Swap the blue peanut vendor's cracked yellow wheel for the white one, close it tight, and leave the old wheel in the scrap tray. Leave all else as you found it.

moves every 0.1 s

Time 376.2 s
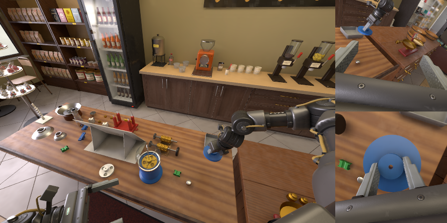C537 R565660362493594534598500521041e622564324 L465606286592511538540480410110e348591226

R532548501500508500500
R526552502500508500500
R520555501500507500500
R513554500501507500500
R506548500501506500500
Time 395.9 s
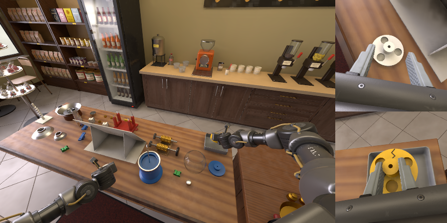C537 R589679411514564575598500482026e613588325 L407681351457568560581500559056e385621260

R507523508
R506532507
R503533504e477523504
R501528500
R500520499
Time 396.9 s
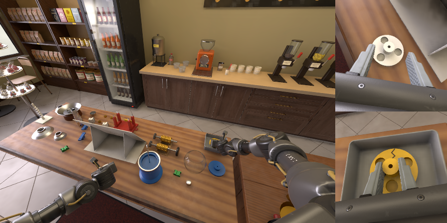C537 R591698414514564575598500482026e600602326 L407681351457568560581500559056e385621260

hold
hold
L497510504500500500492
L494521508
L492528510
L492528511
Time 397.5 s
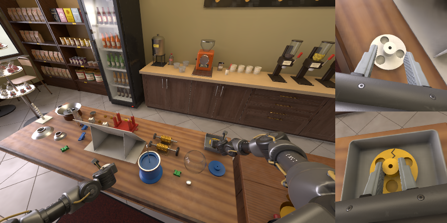C537 R591698414514564575598500482026e600602326 L405690355457568559581500559048e388622262

L492523510
L493517509
L494513508
L495511508
L496506506
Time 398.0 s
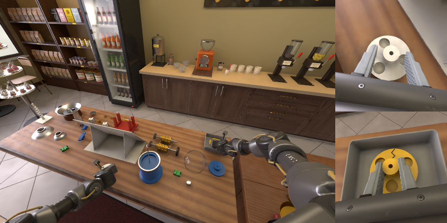C537 R591698414514564575598500482026e600602326 L402698359457568559581500559048e394623265

hold
hold
L500500499499500500460
L500500499499500500460
L500500500500500500460
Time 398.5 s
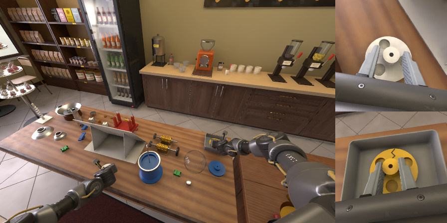C537 R591698414514564575598500482026e600602326 L402698359457568559581500559032e395623266

L500500500500500500460
hold
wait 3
R500500500500500500522
hold
hold
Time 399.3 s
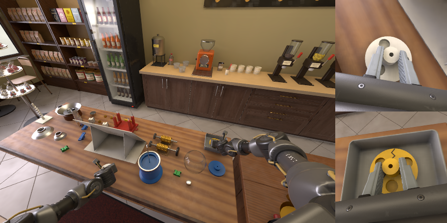C537 R591698414514564575598500482028e600602326 L401698359457568559581500559026e395623266

hold
hold
hold
R499492498 L500493500500501500500
R499478496 L500481500500503500500
R499463493499500500500 L502465501501507500500
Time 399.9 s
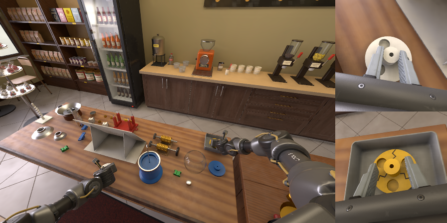C537 R591694413514564575598500482048e603599325 L402695359458568560582500557026e392622265

R497455490497498500500 L505454500500513500500
R489454484493494499540 L509446499500518500500
R477460476489491499540 L512444497500520500500
R465469468487488499540 L516444496500521500500e473486485
R458479463486488499540 L520446495500521500500
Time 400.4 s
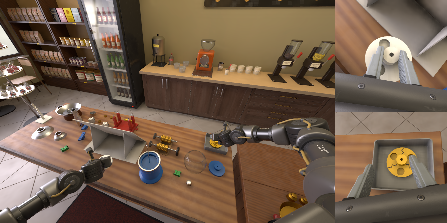C537 R583674403507573567600497493069e617581324 L407669359477568569595500531026e376614259

R455484461486488499540e500481506 L524447493500521499500
R455485461486488499527 L527449491500520499500
R454485460485488499500 L529449490500521500500
R455486459485488499500 L530451489500521500500
R455486460485488499500 L530450489500520500500
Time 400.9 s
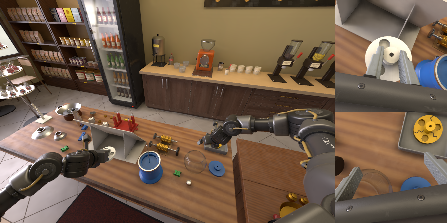C537 R560666383496587549599497515110e614574328 L420643354503568574600500496026e370606259

R456486460485488499500e478489518 L530452488499520500500
R461487465487489499500e475488518 L527458489499518500500
R469489472490492499500e480492514 L521467492499514499500
R480494481493495499500e486497509 L514478495499509499500
R491497491e493497505 L507490497
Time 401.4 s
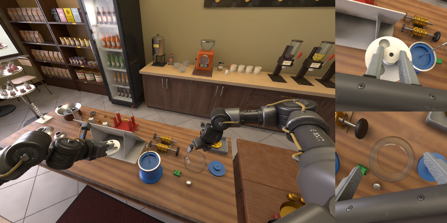C537 R543660368491595531595499530110e605570335 L431625349522568570595500470026e368594266

Re498498502 L503497499
hold
hold
L515500503
L532499507
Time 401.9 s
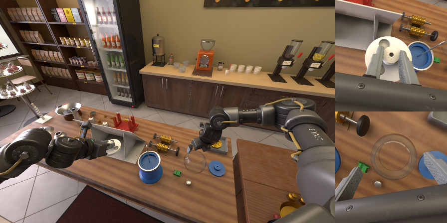C537 R543660368491595530595499531110e605570336 L434624349523568569595500469026e369594268

L547499510
L555499512
R501501500 L559500513
L558499512
L551500510
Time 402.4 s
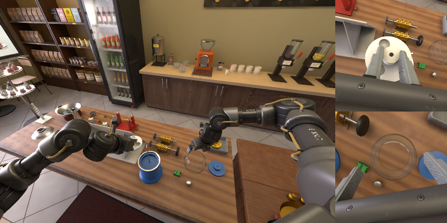C537 R543660367491595530595499531110e604570335 L460624355523569569595500469026e388594285

L543501508501501500500
L528506505
L514511502
L504513501
L500511500
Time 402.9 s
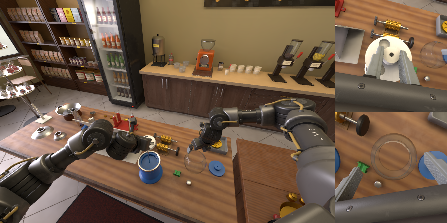C537 R543660367491595530595499531110e604570335 L473628358523568569595500468026e399596290

L499510499
L500508499
L500505500
hold
hold
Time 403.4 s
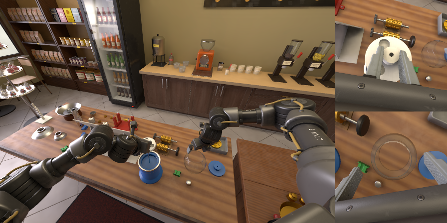C537 R543660367491595530595499531110e604570335 L473631358523568569595500468026e398599288

hold
L500514499
L500529499
L500543499
L499546500
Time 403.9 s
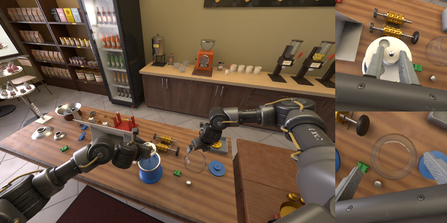C537 R543660367491595530595499531110e604570336 L473644358523568569595500468026e397604284

L500549499
L500548499
L500542499
L499534499
L499523500
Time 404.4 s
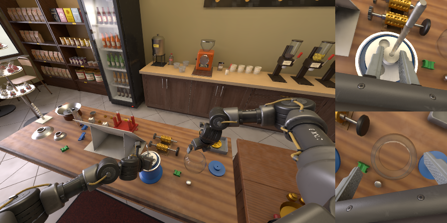C537 R543660367491595530595499531110e604570335 L473663358523568569595500468026e397612278

L500516499
L500512499
L500511499
L500507500
L500503500
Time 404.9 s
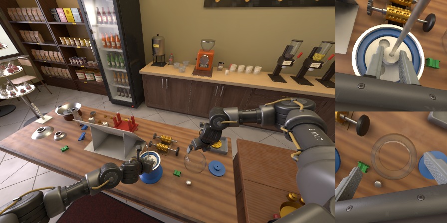C537 R543660367491595530595499531110e604570336 L473670358523568570595500468026e398614277

hold
hold
R500511500
R500521500
R500528499
R500528500
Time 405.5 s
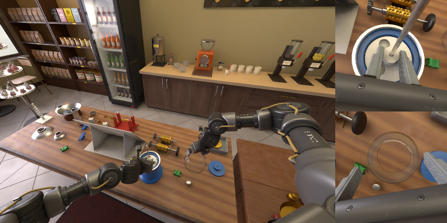C537 R543668367491595529595499531110e603574335 L473670358523568570595500468026e398614277

R500524499
R499519499
R499516500
R500514500
R501509500
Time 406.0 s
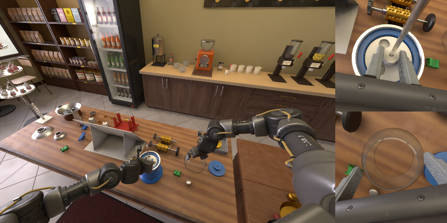C537 R543678367491595529595499531110e602580335 L473670358523568570595500468026e398614277

R500503500
hold
R500500500500500500477
hold
R500500500
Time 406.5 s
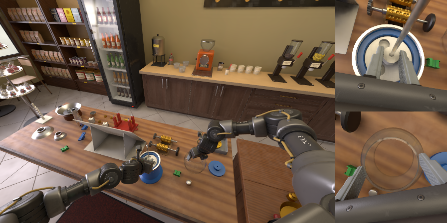C537 R543678367491595530595500531091e602581335 L473670358523568570595500468026e398614277

hold
hold
R500500500500500500500
hold
hold
L500501500500500500522
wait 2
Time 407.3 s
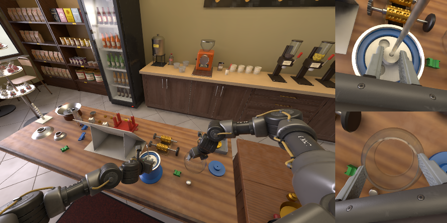C537 R543678367491595529595500531090e602581334 L473670358523568570595500468033e398614277

hold
L500499500
hold
R499493500 L498494495
R499481500500499500500 L496484487
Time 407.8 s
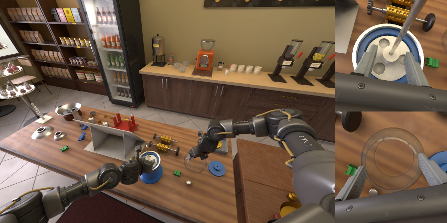C537 R542676367491595529595500531090e602580334 L472669356523568570595500468048e398614277

R498466500500498500500 L493473479
R497453499500497500500e507472503 L491467473
R494447499500496500500e505469504 L489464471498498500500
R492446499500495500500e501468505 L486463472494495500500e491483508
R489448498500495500500e497470505 L480463476492493500522e497468522
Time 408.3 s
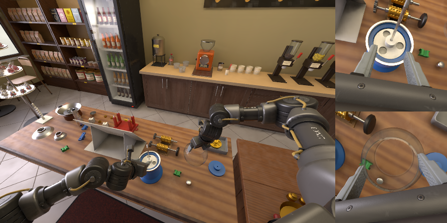C537 R540653367489595529593500537090e605568336 L468652344521571568596498472048e390611275

R485447498500495500500e493469507 L469464479490492501500e494455529
R480447498500495500500e487465508 L459468480489491502500e487441528
R475448496500495500500e481459509 L450474482489490502500e477433519
R470449495500495500500e475452509 L445478483489490502500e471427509
R466453494500495499500e470451508 L444482483489490501500e468430498
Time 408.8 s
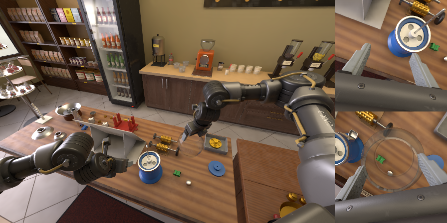C537 R530630365486595528590500544090e597549339 L448639335511580559599497485070e380583284

R462454494500495500500e466452506 L444481484489490501500e468431490
R460459494500495500500e464460505 L445481484489491501500e470435484
R457463494500495500500e461464503 L446481485489491501500e473439479
R454467493500494500500e458465500 L447481484489491501500e475447476
R451468493500494500500e456468499 L447480484489491501500e478460472
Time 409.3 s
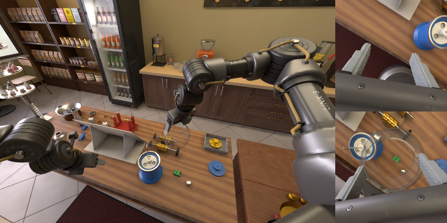C537 R507608362484595526585500553090e578528341 L418628326501590543600498504070e365552275

R450472492500495500500e456476499 L449481484490491501500e481466471
R448476492500495500500e454482498 L454483486491492501500e484472474
R447480492500495501500 L464487489493494501500e488481479
R448486493501495501500 L475491493495496501500
R453501493501495500500 L488496497497498501500
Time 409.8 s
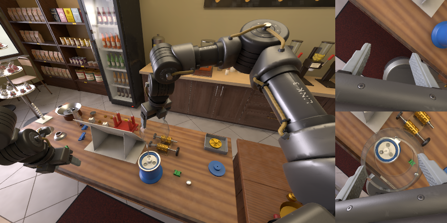C537 R481599358482595525580500560090e556519341 L400622321496595531599500514070e358540263

R462520494500495500500
R476539497500496501500 L501500500
R491551500
R499557500500499501500
R502557500
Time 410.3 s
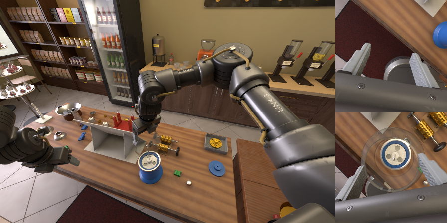C537 R472621357480595524577500564090e543532343 L400622321495595531599500515070e358540263

R502556499
R501550499
R500540499
R500527500
R501513499
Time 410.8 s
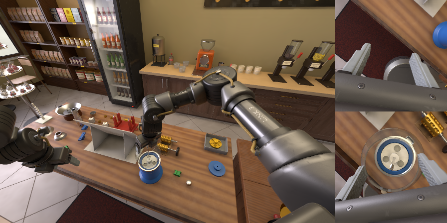C537 R472641357480595523577500564090e541549346 L400622321495595531599500515070e358540263

hold
hold
hold
hold
R500501500
R500503500
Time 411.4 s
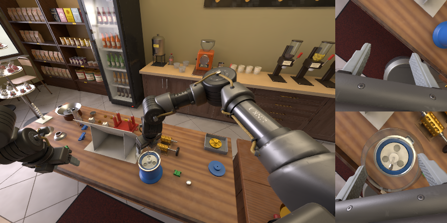C537 R473642357480595524577500564090e542549346 L400622321495595531599500515070e358540263

R500505500
R500505500
R500505499
R500505499
R500504500
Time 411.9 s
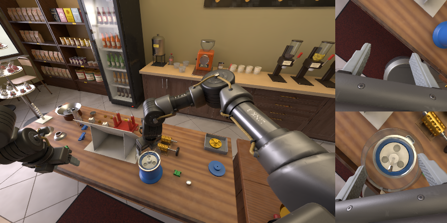C537 R472644357480595524577500564090e541552346 L400622321495595531599500515070e358540263

R501504500
R501504500
R501505500
R500503500
hold
